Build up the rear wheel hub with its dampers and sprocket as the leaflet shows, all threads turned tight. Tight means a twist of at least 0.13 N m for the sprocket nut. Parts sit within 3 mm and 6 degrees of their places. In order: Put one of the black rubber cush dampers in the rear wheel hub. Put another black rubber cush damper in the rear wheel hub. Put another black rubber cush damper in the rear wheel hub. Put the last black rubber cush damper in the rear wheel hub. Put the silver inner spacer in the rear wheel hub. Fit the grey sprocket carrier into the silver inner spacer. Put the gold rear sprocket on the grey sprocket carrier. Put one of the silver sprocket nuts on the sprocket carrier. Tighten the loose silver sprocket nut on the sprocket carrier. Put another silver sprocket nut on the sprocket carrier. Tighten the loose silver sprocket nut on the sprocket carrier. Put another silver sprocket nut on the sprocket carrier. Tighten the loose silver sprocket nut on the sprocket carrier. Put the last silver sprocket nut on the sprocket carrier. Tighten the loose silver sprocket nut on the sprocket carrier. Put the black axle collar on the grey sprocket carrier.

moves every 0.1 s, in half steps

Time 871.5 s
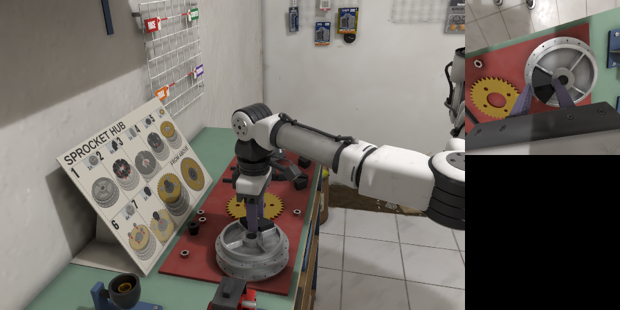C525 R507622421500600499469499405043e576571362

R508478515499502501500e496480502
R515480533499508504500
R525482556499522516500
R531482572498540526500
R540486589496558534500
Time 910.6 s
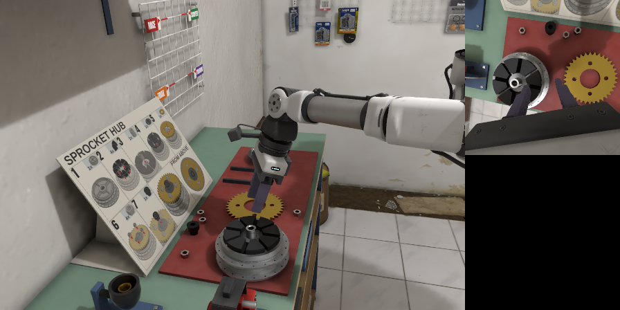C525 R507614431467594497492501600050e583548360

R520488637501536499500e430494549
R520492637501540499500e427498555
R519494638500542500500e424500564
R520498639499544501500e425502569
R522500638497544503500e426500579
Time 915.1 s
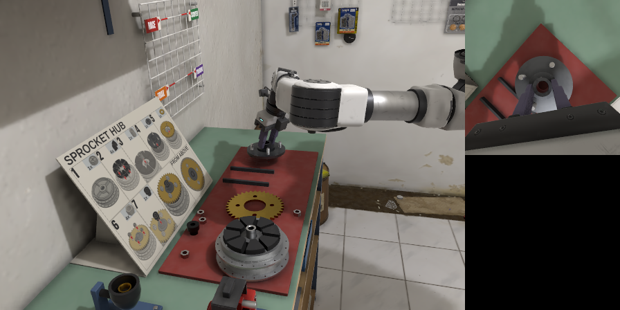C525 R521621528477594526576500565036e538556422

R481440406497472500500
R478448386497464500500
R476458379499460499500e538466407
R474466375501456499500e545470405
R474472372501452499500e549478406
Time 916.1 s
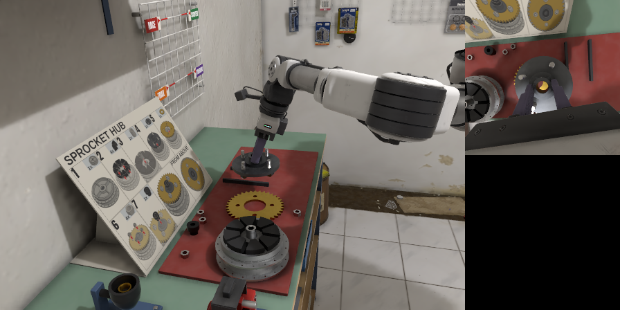C525 R509605466468594508511496599036e562546377

R474492369497454500500e560490444
R476494371496458502500e559490451
R474494372494464503500e557488460
R477498383494470503500e553494464
R482498402494478503500e544498470
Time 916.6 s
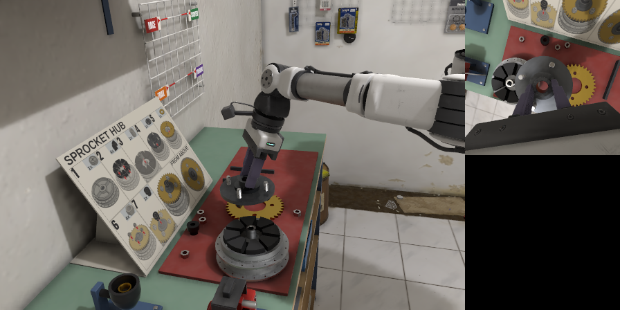C525 R503604433467594493476499597036e578544365

R489498430497486503500e533500479
R493496455
R496498480499498501500
R498496496
hold
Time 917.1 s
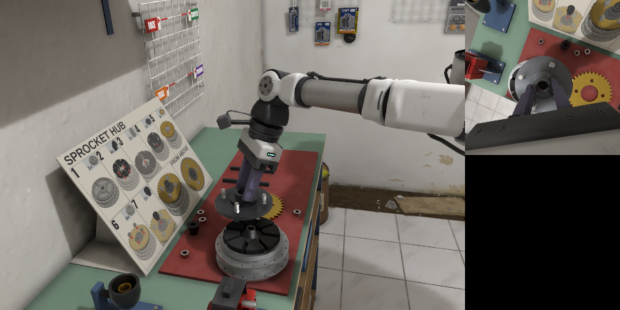C525 R501604422466593489469500595036e582544362

R500496500
hold
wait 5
R504502493
R507508484
R510512471500498500500
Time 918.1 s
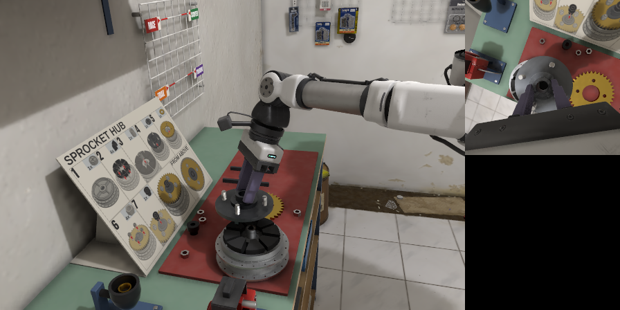C525 R501605420466593489469500595036e584545361

R511512464
R514512461
R513512466
R508516477
R504520490e506502497
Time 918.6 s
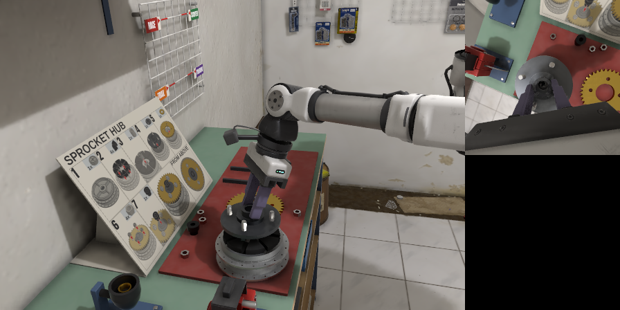C525 R504609412466593489469500595036e590548356

R501524499
R500520500
R501518501
R503514500
R501508499
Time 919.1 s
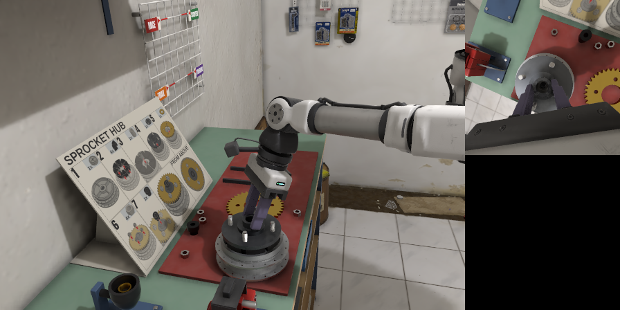C525 R504615411466593489469500595036e590550356

hold
R500500500
hold
R500502500500500500510
R500502500500500500507
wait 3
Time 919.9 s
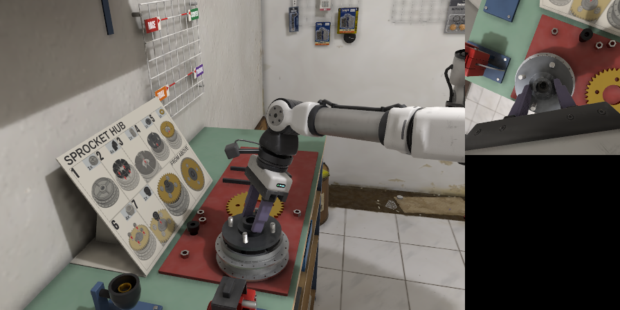C525 R504616411466593489469500595045e590550356

hold
hold
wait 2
R500488500
R500478503500500500517
R503472514501498499500
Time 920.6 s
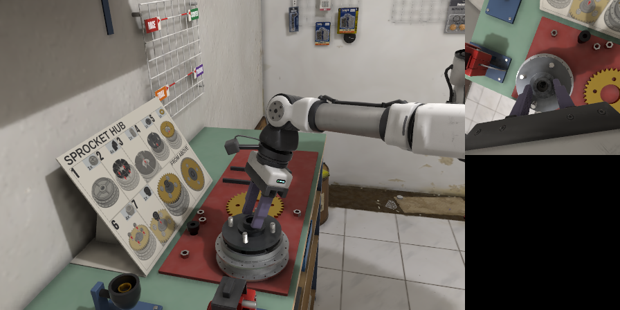C525 R504613412466593489469500595043e590549356

R510474534503494497500
R518480563510486495500e474484516
R526490590518476492500
R532506606522464491500
R535528615524458489500e435520535
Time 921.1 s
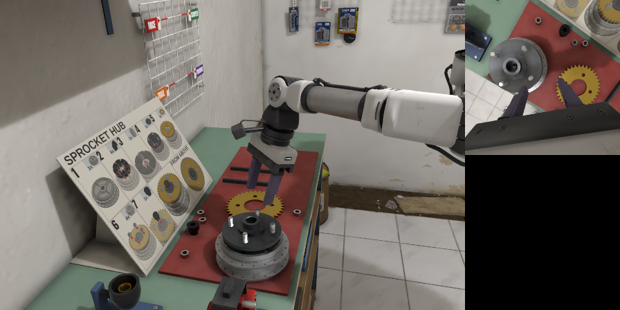C525 R510611432473596495449490586060e581548361

R536554611519456482500e425524545
R533572596515456475500
R527580571509462470500
R521576547505474469500
R515558525502484477500
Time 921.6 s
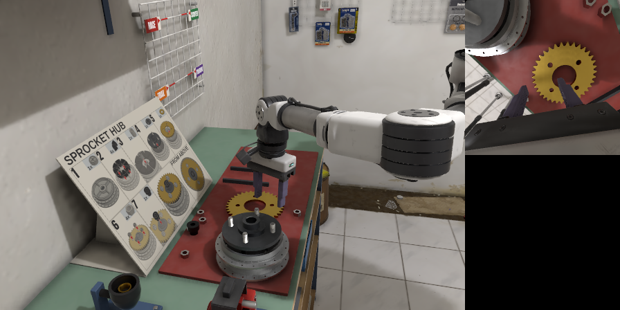C525 R517629452497600499423498564060e564558373

R509538514501492490500
R503518506
R500506503501500499500e499496501
Re501492499
R500498500500500500500
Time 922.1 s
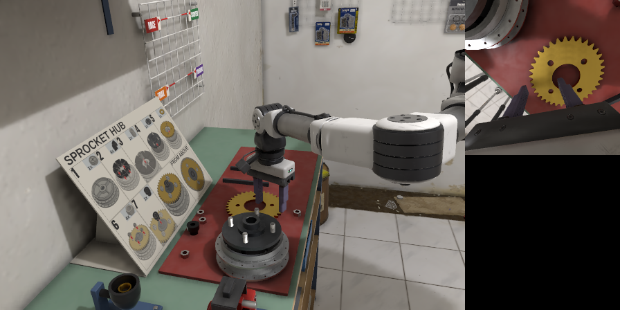C525 R518633453500600500422500563060e561560375

hold
hold
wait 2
R500512497
R500524497
R500526500
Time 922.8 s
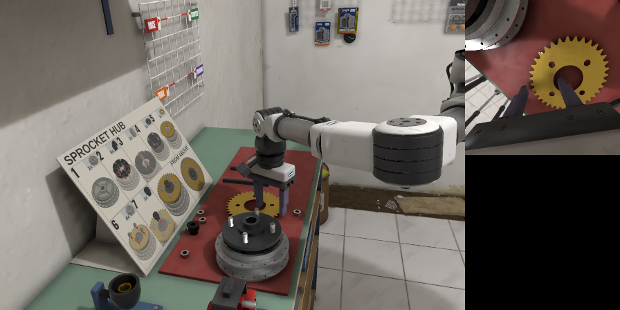C525 R518636453500600500422500562060e561561375

R500520500
R500512500
hold
hold
R500500500500500500474
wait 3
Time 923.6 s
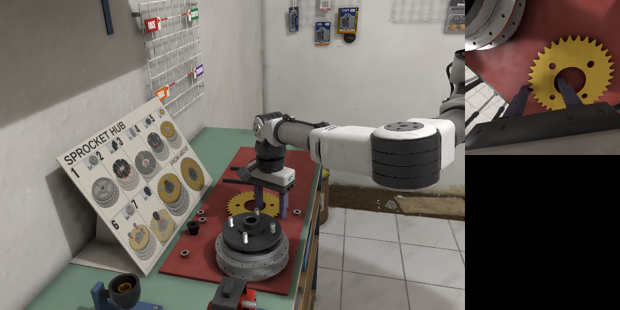C525 R518638453499600499422500562060e561563375

hold
hold
hold
hold
R500484500500500500490
R499466499500496500490
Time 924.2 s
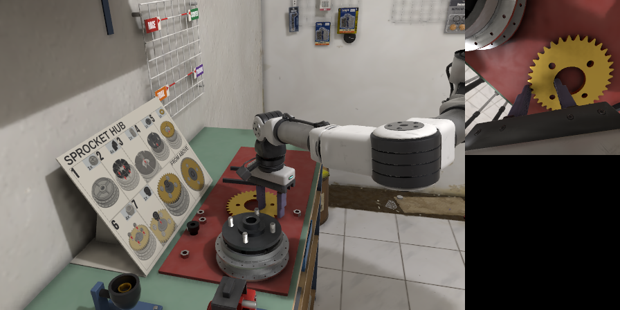C525 R518636453500600499422500563047e561563375

R498438496500482500490
R497412489501464501500e514452494
R496398480500444503500e525442482
R496396469500428503500e532442480
R495406452501416501500e543442474
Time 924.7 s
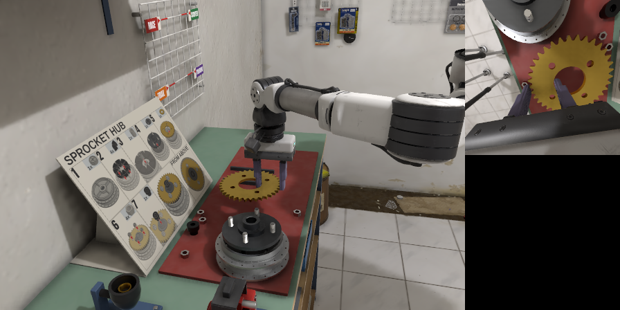C525 R518614448500600499402500522047e565551372

R492422435501410501500e553452467
R489448415500410503500e558462464
R488476407500416503500e561478461
R488504407500430503500e555492464
R490522420500446500500e544502470
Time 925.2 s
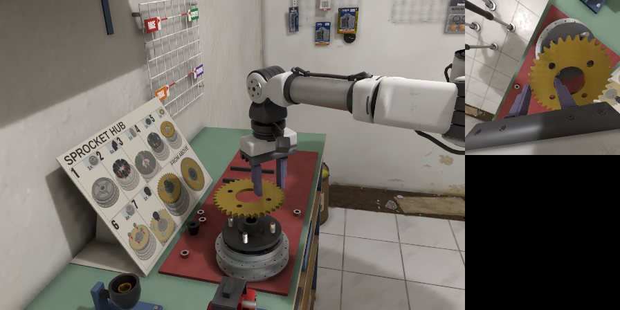C525 R515607426500600500413500451047e579544364

R494526442499464501500
R496520463499480501500
R498508485
hold
R500496500
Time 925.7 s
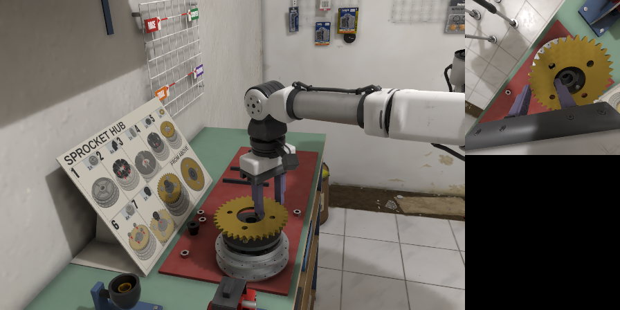C525 R514611419501600501420501440047e583546360

R500496500497500503500
hold
hold
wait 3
R500494500497500503500
hold
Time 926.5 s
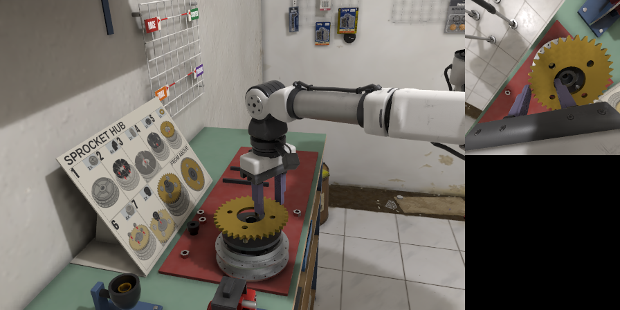C525 R515611419500600499420500440047e583545361

hold
hold
R499504499500502503500
R500510497
R501516499499500504500
R500516500
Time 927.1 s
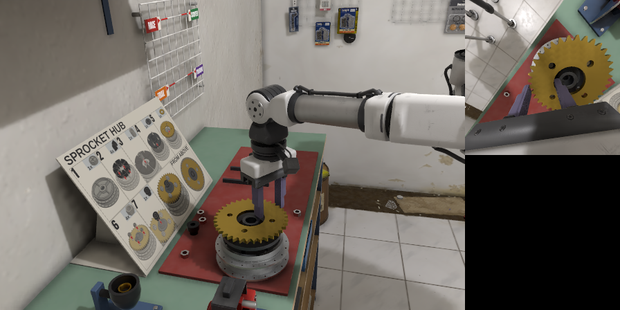C525 R514613419499600500420499440047e584547360

R501518501
R500522500
R501522501
hold
hold
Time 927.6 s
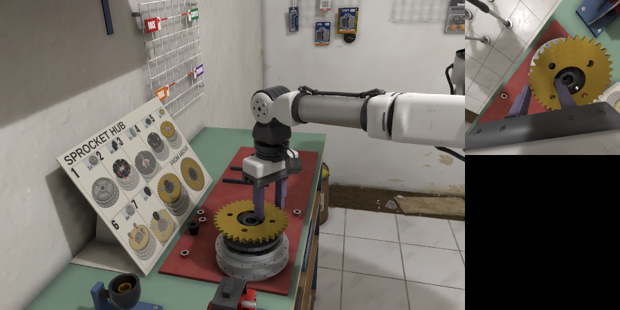C525 R514614419496600497420495440047e584547360

R501510501
R501498501
R501488501e499498501
R501480501e501490501
R500480500e503484503
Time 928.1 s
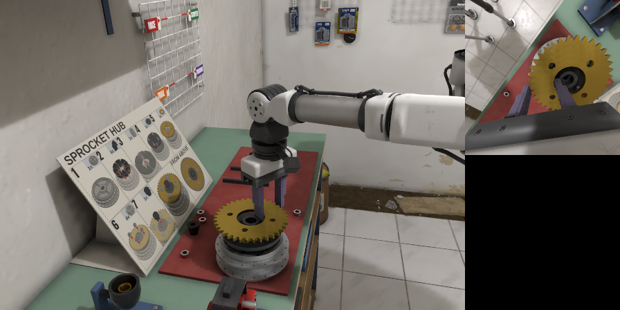C525 R514612419499600500420499440047e584547360

Re501492501
hold
hold
hold
R500494500
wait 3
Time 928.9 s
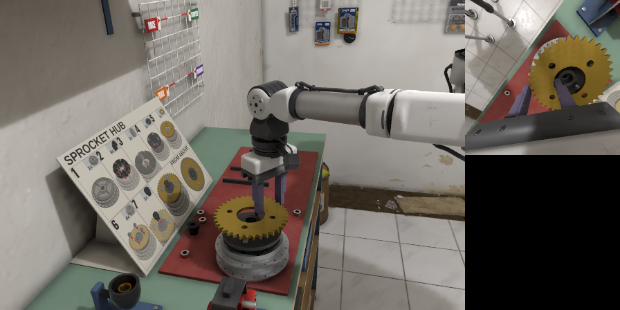C525 R514611419499600500420499440047e584546360

R500502500
R500510500499502501500
R500516500e496506502
R500516500e501502499
R501518499e500504500
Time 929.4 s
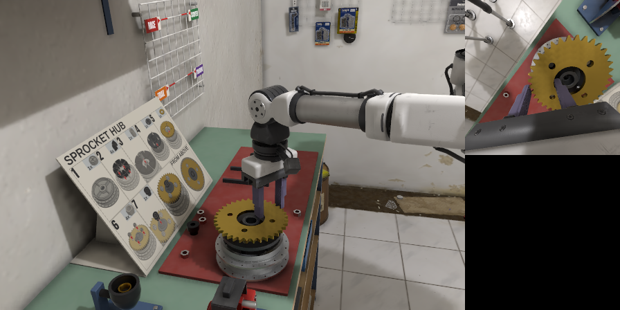C525 R515614419497600499420497441047e584547360

R501522499e499510499
R501522499e494514500
Re494514500
hold
hold
R500510500
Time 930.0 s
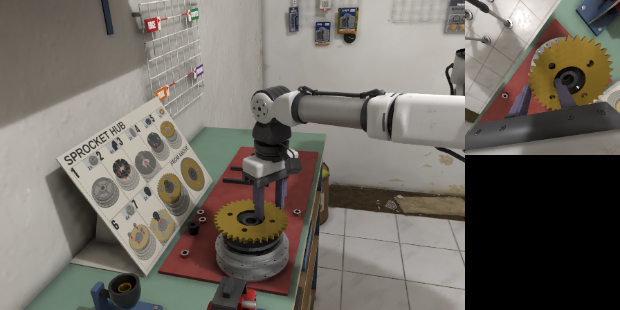C525 R514614419496600498420495441047e584547360

R500498500e499500501
R500488500e501494501
R500480500e501492501
R500480500e501490501
Re501490501
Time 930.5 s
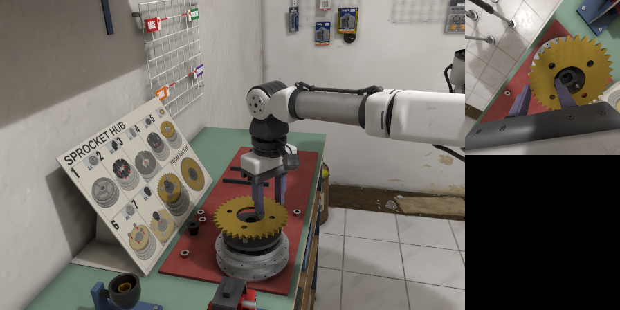C525 R515611419499600500420499441047e584546360

hold
hold
hold
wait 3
R501502499
R500508497499498504500
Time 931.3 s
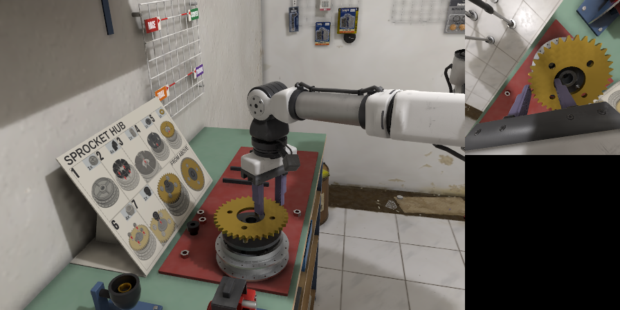C525 R515612419499600500420499441047e584546360

R500514497
R500516500
R500516500
R500522500e496508502
Re496508502
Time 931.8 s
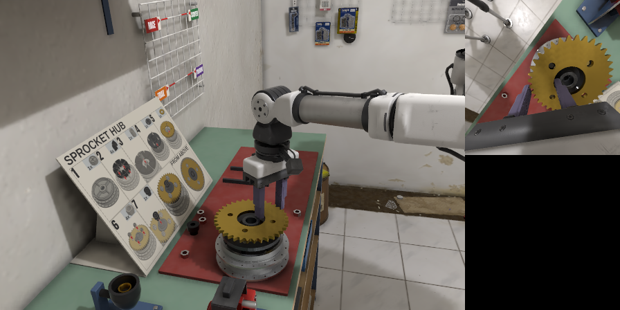C525 R515614419495600498420495440047e584547360

hold
R500520500503500494500
hold
R500518500
R500510500
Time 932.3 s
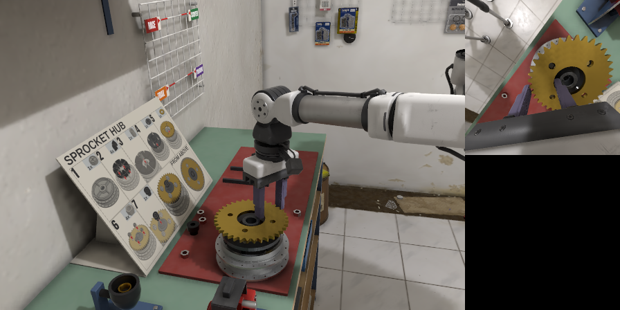C525 R515614419496600498420495440047e584546360

R500498500
R500488500
R500480500
R500478500e503484503
Re500490503
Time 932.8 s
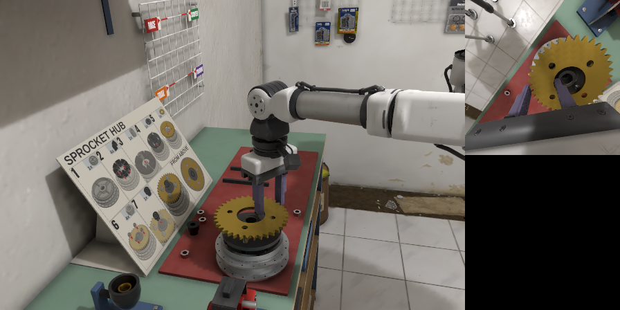C525 R515611419498600500420499440047e584546360

hold
hold
R500496500
hold
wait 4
R500502500
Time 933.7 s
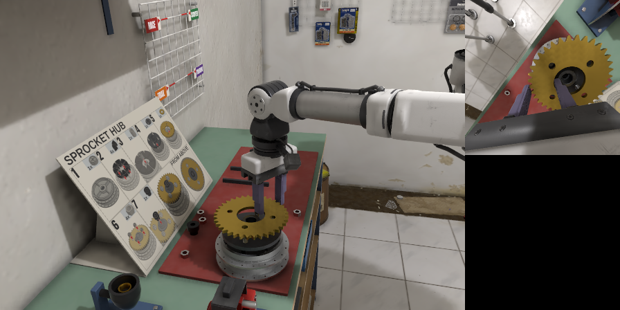C525 R515611419498600500420498440047e584546360

R503506500e499500501
Re500500500
hold
R500496500
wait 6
R499498499e500494503
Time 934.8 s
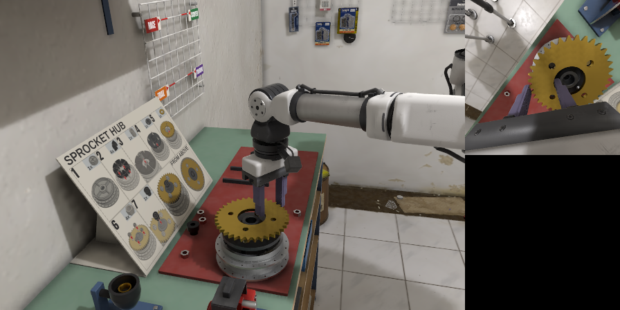C525 R515613419498600500420499440047e584547360

Re500492503
R500500500
R500502500
R500506500499502501500
R500506500
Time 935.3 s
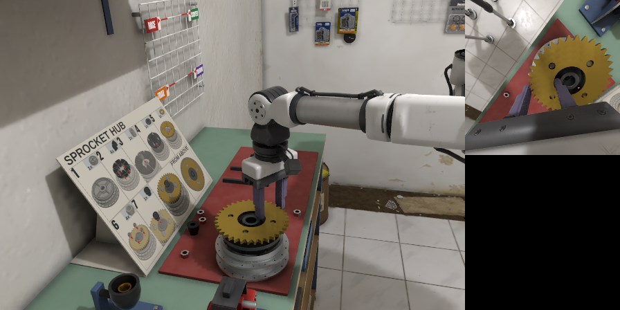C525 R515614419499600500420499440047e584547360

R500506500
R499504499
R499504499
R499504499
R499504499
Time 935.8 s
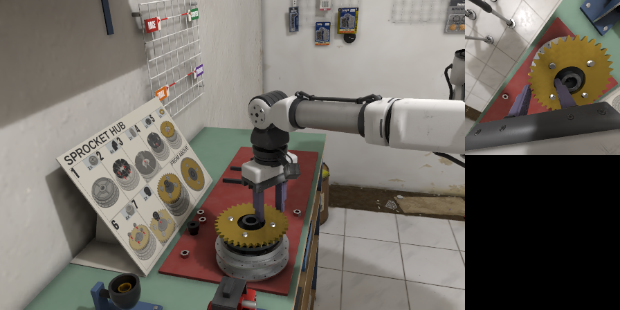C525 R515616419498600500420499441047e583548360

hold
hold
R501498499
R503502500500500500510
R501500501500500500503
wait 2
